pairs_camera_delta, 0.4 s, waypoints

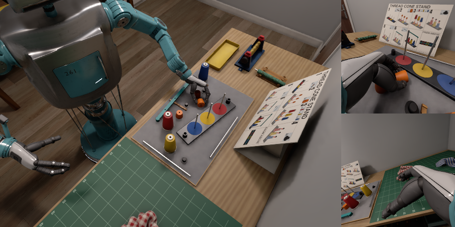R -367 130 689, 75 -8 66, 49 73 -47, 96, tips 15 -12 123, 21 106 124, 4 106 125. L 150 -62 1033, 9 98 19, -99 11 -8, 26, tips 15 -27 124, 22 -68 125, 5 -68 125. Base. Camera 860, 1 -55 -84

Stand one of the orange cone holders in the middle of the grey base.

R: position x=+0 y=+0 z=+0 | L: position x=+1 y=-11 z=-19 rotation rx=+1.5 ry=+2.5 rz=+0.2 grip=-15 thumb thumb_x=+2 thumb_y=-23 thumb_z=-7 index index_x=-1 index_y=+17 index_z=-5 middle middle_x=+0 middle_y=+7 middle_z=-2 | base forward=+0 left=+0 turn_left=+0.0
